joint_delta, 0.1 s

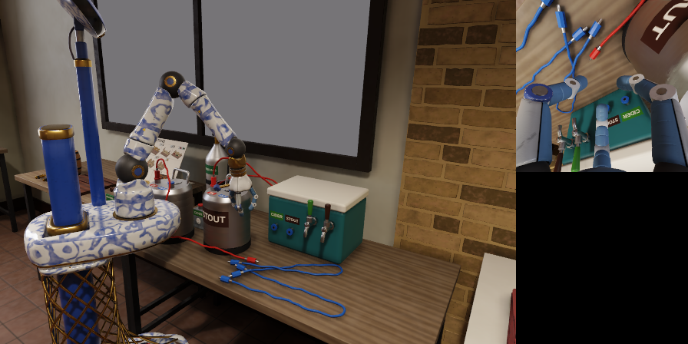R joints -17 25 -43 123 40 38 -109, 449 -109 238, 15 6 -99, 56 82 14, 44, tips 0 -30 147, 26 15 146, -26 15 147. Torso joints 575. Base. Camera -65 -1329 752, 41 87 -26, 91 -42 1

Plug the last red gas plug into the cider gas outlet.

R545579585510617382413499i501500500m500500500 B500500500
